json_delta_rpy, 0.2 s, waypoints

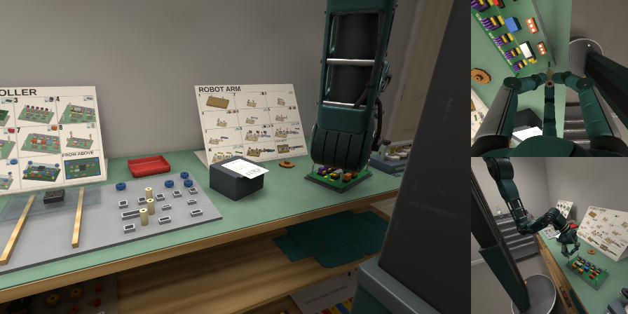R 298 -299 109, 0 0 -100, -80 60 0, 10, tips 0 -14 152, 12 7 152, -11 7 152. Base. Camera -170 290 365, 83 -43 -36, -45 -89 3

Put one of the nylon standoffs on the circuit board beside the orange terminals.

{"arm": {"position": {"x": 0.6, "y": -1.3, "z": -15.2}, "rotation": {"roll": -0.2, "pitch": -0.1, "yaw": 0.3}, "grip": 0.00, "thumb": {"thumb_x": 0.0, "thumb_y": 6.2, "thumb_z": -3.0}, "index": {"index_x": -9.9, "index_y": -5.9, "index_z": -5.7}, "middle": {"middle_x": 9.7, "middle_y": -5.9, "middle_z": -5.7}}, "base": {"forward": 0.1, "left": 0.0, "turn_left": 0.0}}
